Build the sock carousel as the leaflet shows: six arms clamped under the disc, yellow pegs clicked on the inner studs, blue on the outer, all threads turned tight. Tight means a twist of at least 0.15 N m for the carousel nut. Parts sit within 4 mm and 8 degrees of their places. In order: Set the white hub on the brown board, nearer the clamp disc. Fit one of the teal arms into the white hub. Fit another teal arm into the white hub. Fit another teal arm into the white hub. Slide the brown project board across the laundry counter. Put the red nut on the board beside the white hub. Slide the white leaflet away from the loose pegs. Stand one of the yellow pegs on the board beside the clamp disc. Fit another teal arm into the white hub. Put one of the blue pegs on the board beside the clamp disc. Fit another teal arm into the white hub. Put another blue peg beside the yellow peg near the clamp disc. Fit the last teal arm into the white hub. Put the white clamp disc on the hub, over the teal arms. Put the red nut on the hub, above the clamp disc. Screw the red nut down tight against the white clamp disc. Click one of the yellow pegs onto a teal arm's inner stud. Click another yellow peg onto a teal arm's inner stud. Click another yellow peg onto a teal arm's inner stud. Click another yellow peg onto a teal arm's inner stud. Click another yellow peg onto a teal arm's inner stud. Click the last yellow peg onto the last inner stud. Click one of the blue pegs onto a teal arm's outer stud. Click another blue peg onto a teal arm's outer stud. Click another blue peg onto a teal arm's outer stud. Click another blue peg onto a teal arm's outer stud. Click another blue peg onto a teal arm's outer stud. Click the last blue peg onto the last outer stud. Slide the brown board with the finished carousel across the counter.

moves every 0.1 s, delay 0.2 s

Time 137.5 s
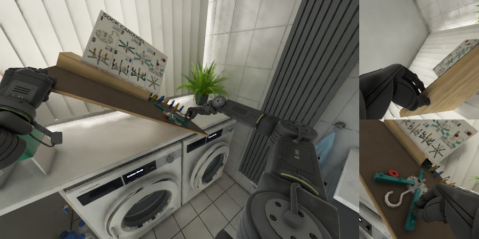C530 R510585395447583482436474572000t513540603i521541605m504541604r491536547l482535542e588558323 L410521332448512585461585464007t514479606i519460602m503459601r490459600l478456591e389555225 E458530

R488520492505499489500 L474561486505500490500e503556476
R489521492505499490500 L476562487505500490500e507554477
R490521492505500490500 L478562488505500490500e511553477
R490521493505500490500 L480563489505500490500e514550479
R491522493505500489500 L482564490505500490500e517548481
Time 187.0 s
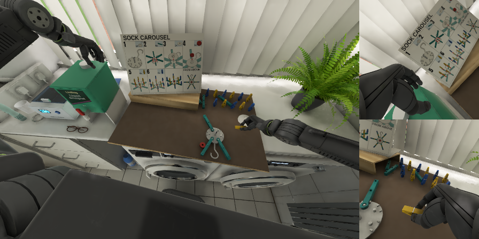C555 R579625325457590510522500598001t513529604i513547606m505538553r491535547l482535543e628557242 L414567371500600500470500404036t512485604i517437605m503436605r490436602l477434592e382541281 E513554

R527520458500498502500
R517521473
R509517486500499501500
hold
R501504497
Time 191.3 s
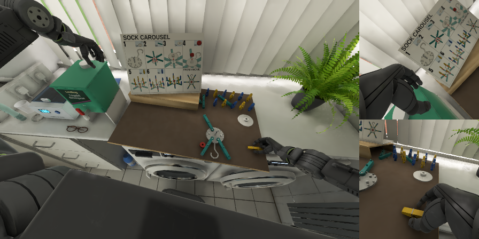C555 R592635306452587512527502596016t512520604i512560605m505537561r492534552l482533547e629556220 L414567372500600500470500404036t512485604i517437605m503436605r490436602l477434592e382541282 E513554

R504463516498497490500l500500501
R507464528497495483500l501500501
R510467542495492475500m500500501l501500501
R512470550495491469500l500500501e500491555
R513473551495491468500l500500501e496488560
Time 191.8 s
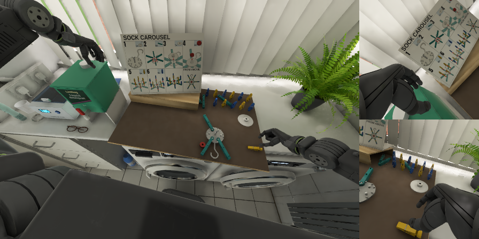C555 R593622311460591509525501597015t512520604i513558605m505537562r492534555l482533549e630553219 L414567372500600500470500404036t512485604i517437605m503436605r490436602l477434592e382541282 E513554

R511477544497493472500
R507485528498495481500
hold
hold
hold
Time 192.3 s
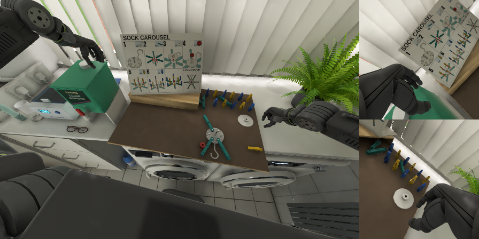C555 R599613329497600500514500599015t512520604i513558605m505537563r492534555l482533550e629550238 L414567371500600500470500404036t512485604i517437605m503436605r490436602l477434592e382541281 E513554

R501499499
hold
B499493500
B498479500
B496465500
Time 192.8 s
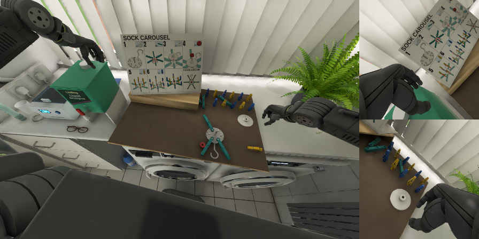C555 R599612330500600500513500599015t512520604i513558605m505537563r492534555l482533550e628550240 L414567372500600500470500404036t512485604i517437605m503436605r490436602l477434592e382541281 E513554

B495458499
B496461499
B497473500
B499488500
hold
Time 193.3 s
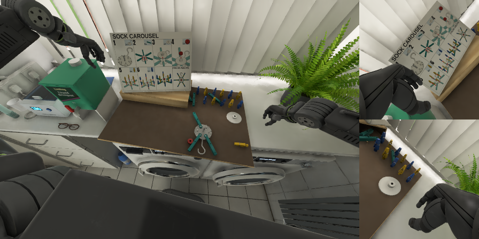C555 R600613330499600500513500599015t512520604i513558605m505537563r492534555l482533550e627550241 L415566371499600500470500405036t512485604i517437605m503436605r490436602l477434592e380541282 E513554

R491497502
hold
hold
hold
hold
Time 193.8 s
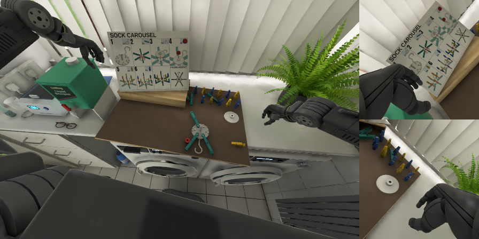C555 R600612330501600500513500599015t512520604i513558605m505537563r492534555l482533550e630550240 L415568371500600500470500404036t512485604i517437605m503436605r490436602l477434592e383541281 E513554

hold
hold
hold
hold
hold
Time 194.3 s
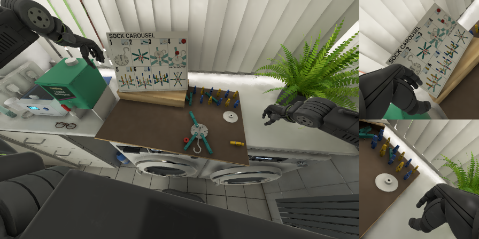C555 R599612330500600500513500599015t512520604i513558605m505537563r492534555l482533550e628550240 L414567372500600500470500404036t512485604i517437605m503436605r490436602l477434592e382541281 E513554

hold
Lt500503501i500495501m500505498r500501499
Lt500511501i498487501m501518488r500513494l501505500
Lt500519500i496480500m501523474r501527478l504523491
Lt500521498i496481497m502520463r502527463l506533473
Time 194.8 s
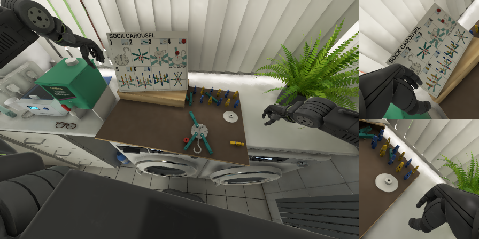C555 R599612330500600500513500599015t512520604i513558605m505537563r492534555l482533550e628550240 L414567372500600500470500404037t512486605i517435606m503437605r490437602l477434592e381541281 E513554

Lm501510474r501514463l504524462
Lm501503488r500502479l501508470
Lm500501495r500500494l500501487
Lt501501500i500499500m500500496r500500498l500500498
Ll500500498
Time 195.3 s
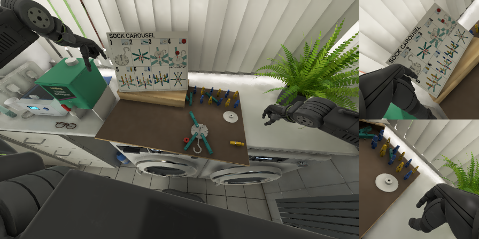C555 R599612330500600500513500599015t512520604i513558605m505537563r492534555l482533550e628550240 L414567372500600500470500404059t512509604i513412604m505464566r491466559l482468555e382541281 E513554

Lm500499499l501500498
Lr500500498
L504501497t500497501i500508502l500500499
L519506492499500497500t500492501i500514502
L536512485499499495500t500489501i500515501
L553517479498498492500t500488500i500511500
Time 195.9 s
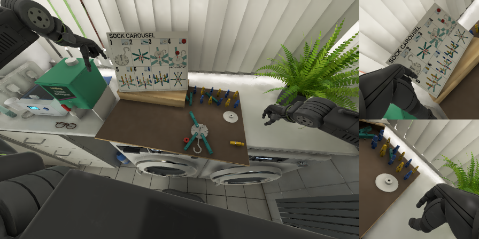C555 R599612330500600500513500599015t512520604i513558605m505537563r492534555l482533550e628550240 L415567371500600500470500404059t513510604i513413604m505463563r491466556l482468551e382541281 E513554

L563520474497498491500t500489500i500510500
L569522472497498490500t500489500i500511500
L571524471497499489500t500488500i500511500
L572524471497499489500t500490500i500505500e508496514
L572524470497499489500t500491500i500504500e511493518
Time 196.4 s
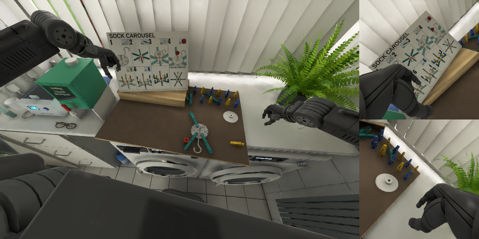C555 R599612330500600500513500599015t512520604i513558605m505537563r492534555l482533550e628550240 L435574364509600498473500404031t513492605i513434606m505463563r491466556l482468550e382542282 E513554

L572524470497498489500t500497499i500507498m500500499
L572525470497498489500t499500500i500502500m500501500
L572525470497498488500t500499500i500502500m500501500
L573524470497499488500t500491498i501507498m500500499r500500499l501499499
L573524470497499488500t500498500i500499500m500499500r501500500l501500500e534498540
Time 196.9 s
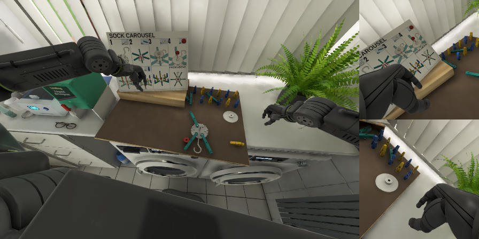C555 R599612330500600500513500599015t512520604i513558605m505537563r492534555l482533550e628550240 L465584353523597494475500403016t513482604i513443605m505464562r491466556l482468550e386540289 E513554

L573524470497499489500e541500543
L572525470497498489500m500500501
L572525470498498489500i499499500
L572525470498498488500
L573524470498498488500e559527538
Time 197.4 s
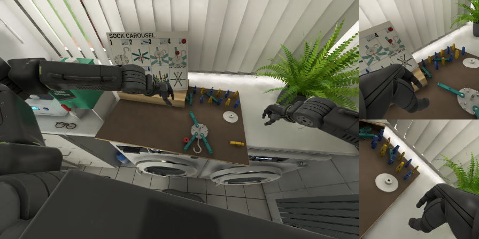C555 R599612330500600500513500599015t512520604i513558605m505537563r492534555l482533550e628550240 L494594341537592491478500403014t513479604i513442605m505463562r492466555l482468550e400540305 E513554

L573524471498498488500e563532532
L573524470498498488500e566536527
L572525470498498488500e567540520
L572525470498498488500e568542513
L572525470498498488500e568543506
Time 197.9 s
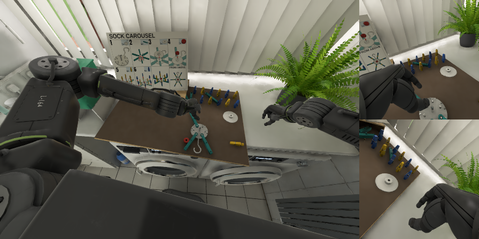C555 R599612330500600500513500599015t512520604i513558605m505537563r492534555l482533550e628550240 L524604330551585489480500402014t513480605i513442605m505464563r492466556l482468550e424551320 E513554

L571525471499498489500e568543499
L569525472499498489500e565543492
L565525473499498490500e561542486
L554525477499498491500e550536484
L540523483500499493500
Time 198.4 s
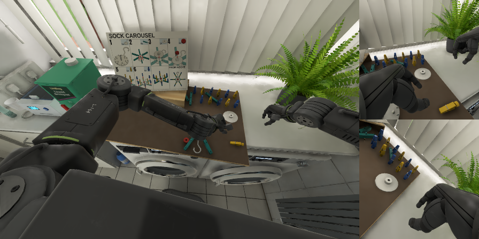C555 R599612330500600500513500599015t512520604i513558605m505537563r492534555l482533550e628550240 L554615318563577488482499402014t513480605i513442605m505464563r492466556l483468550e451567322 E513554

L523516489500499496500
hold
hold
hold
hold
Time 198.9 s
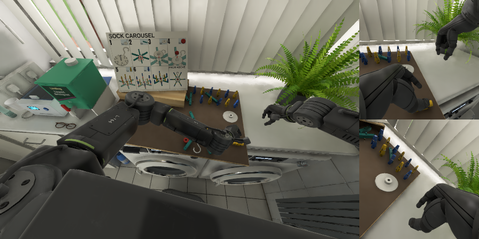C555 R599612330500600500513500599015t512520604i513558605m505537563r492534555l482533550e627550240 L569622312569571488484500401014t513480605i513442605m505464563r492466556l483468550e465578318 E513554

hold
hold
L498499500
L497499501
hold
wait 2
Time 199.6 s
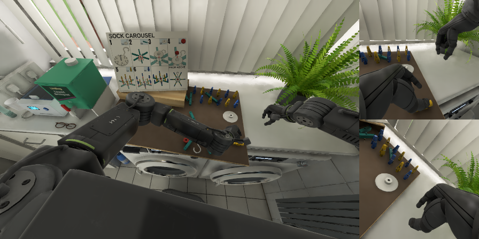C555 R599612330500600500513500599015t512520604i513558605m505537563r492534555l482533550e628550240 L570623312570571489484500401014t513480605i513442605m505464563r492466556l483468550e465578317 E513554

L499510499500500499500
L499520499
L499527499
L499527499e497526488
L498526499
L498524499t500497500i500502500
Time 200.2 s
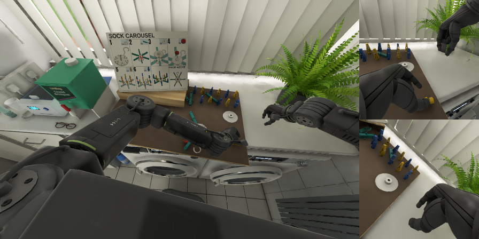C555 R599612330500600500513500599015t512520604i513558605m505537563r492534555l482533550e628550240 L570628313570570489484500401014t513480605i513442605m505464563r492466556l482468550e465582316 E513554

L498518500t500494500i500504500
L499512499
Lt500495500i500504500
Lt500496500i500504500
Lt500496500i501504500
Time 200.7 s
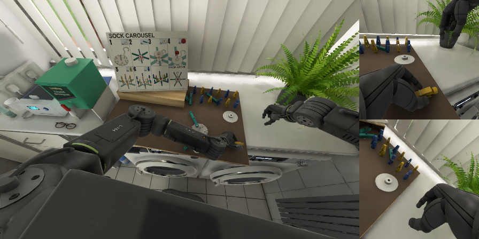C555 R599612330500600500513500599015t512520604i513558605m505537563r492534555l482533550e628550240 L570637313570570488484500401008t513475605i513445605m505464562r492466556l483468550e464589312 E513554

Lt500495500i501505500
Lt500495500i501504500
Lt500497500i500502500
Lt500494498i500505498m500500499l500500499
Lt500489496i501510496m500500497r499500497l500500498
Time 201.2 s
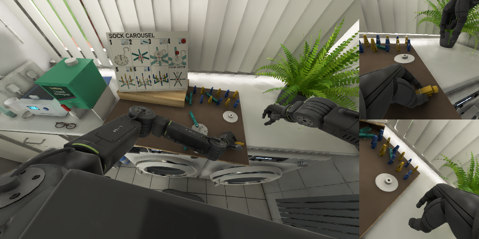C555 R599612330500600500513500599015t512520604i513558605m505537563r492534555l482533550e628550240 L570637312570570488484500401002t513471605i514450606m505464562r492466556l483468550e464590312 E513554

Lt500492497i501507498
Lt500494498i501504499m500500497l501500498
L498495499m500500497r500500498l501500498
L498487499i501505498r500500498
L499478500501501500500m500500498r500500498l500499498e501487507
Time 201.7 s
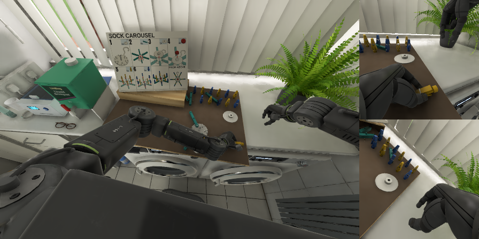C555 R599612330500600500513500599015t512520604i513558605m505537563r492534555l482533550e628550240 L570637312570570489484500401000t513470605i513451605m505463559r491466553l482467548e464590312 E513554

L499472501501502502500e501480511
L499471504502507507500e503469515
L499475509504515515500m500500499r500499499l500499499e507455519
L500481513508525523500e514439520
L501487517512533530500t500493498i500507498r500499499e524428516
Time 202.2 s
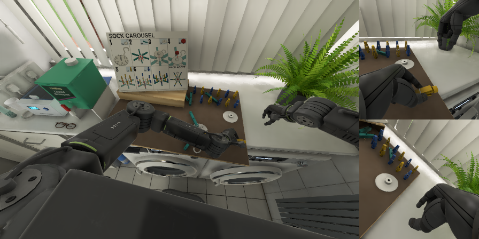C555 R599612330500600500513500599015t512520604i513558605m505537563r492534555l482533550e628550240 L569630313568572488482500402000t513470605i514450605m505463557r492466551l482467546e464584315 E513554

L500490519517538533500t500492497i501508497m500499498r500499498l500500499e530423509
L500491521522540534500t501490497i502509497e530439501
L499492521527541532500t501489496i502510496m500500498r500499498l500499499e526464496
L499493519530542529500t501488496i501511496m500500498l500499499e517490495
L497496517534542526500i501512496e509507496
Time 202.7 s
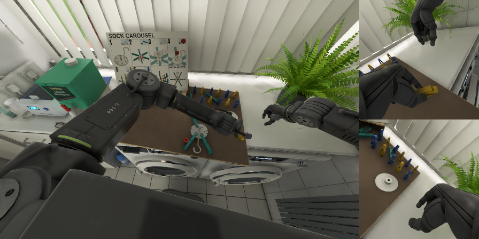C555 R599612330500600500513500599015t512520604i513558605m505537563r492534555l482533550e628550240 L569626319527595483441502419000t513469604i514451605m505462555r492465548l482466544e473558320 E513554

L496497517536542522500e503518497
L495498517539542517500e495521499
L494499517541542512500t502488495e489512502
L493502515540540507500
L493505514536536503500
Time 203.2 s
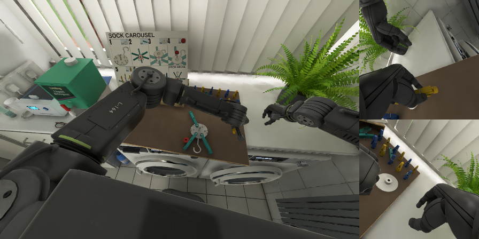C555 R599612330500600500513500599015t512520604i513558605m505537563r492534555l482533550e627550240 L567624329493597525405501468000t513469604i513451605m505462553r492464547l482465543e476559319 E513554

L494511510528528500500
L496516506519519499500
L497516503511511499500t501490497i502510496
Lt501494499i501506498
Lt501495499i501505498m500500501
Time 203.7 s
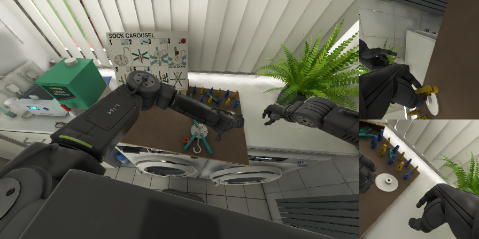C555 R599612330500600500513500599015t512520604i513558605m505537563r492534555l482533550e628550240 L566626336510574566401500515000t513469604i513451605m505462553r492464547l482465543e471562321 E513554

Lm500500502r500500501l501501501
hold
hold
L498500499501499499500
L498501499504496496500
